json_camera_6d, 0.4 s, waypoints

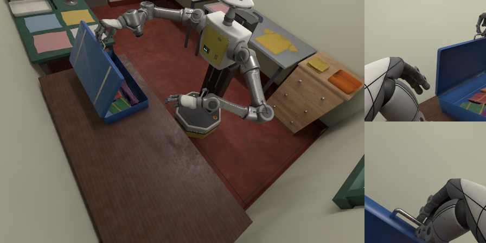R -471 -472 953, -64 68 36, -52 -3 -86, 4, tips 17 39 135, 25 59 135, 7 60 135, -11 45 64. L -60 -110 956, -75 14 64, 66 17 73, 59, tips 12 -13 134, 26 -88 135, 7 -89 135, -11 -43 72. Base. Camera 1776, 14 -53 -84
{"right": {"position": [-0.471, -0.472, 0.953], "rotation": [0.570, 0.735, -0.369, -0.516, -0.029, -0.856], "gripper": 0.004, "thumb": [0.017, 0.039, 0.135], "index": [0.025, 0.059, 0.135], "middle": [0.007, 0.060, 0.135], "ring": [-0.011, 0.045, 0.064]}, "left": {"position": [-0.060, -0.110, 0.956], "rotation": [0.009, -0.975, 0.223, 0.657, 0.174, 0.734], "gripper": 0.059, "thumb": [0.012, -0.013, 0.134], "index": [0.026, -0.088, 0.135], "middle": [0.007, -0.089, 0.135], "ring": [-0.011, -0.043, 0.072]}, "base": [0.000, 0.000, 0.000]}

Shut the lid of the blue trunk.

{"right": {"position": [-0.464, -0.474, 0.963], "rotation": [0.570, 0.735, -0.369, -0.507, -0.039, -0.861], "gripper": 0.000, "thumb": [0.019, 0.044, 0.133], "index": [0.025, 0.058, 0.135], "middle": [0.006, 0.058, 0.134], "ring": [-0.011, 0.045, 0.065]}, "left": {"position": [-0.060, -0.109, 0.956], "rotation": [0.009, -0.975, 0.223, 0.657, 0.173, 0.734], "gripper": 0.059, "thumb": [0.013, -0.014, 0.134], "index": [0.026, -0.087, 0.135], "middle": [0.007, -0.087, 0.135], "ring": [-0.011, -0.043, 0.071]}, "base": [0.000, 0.000, 0.000]}
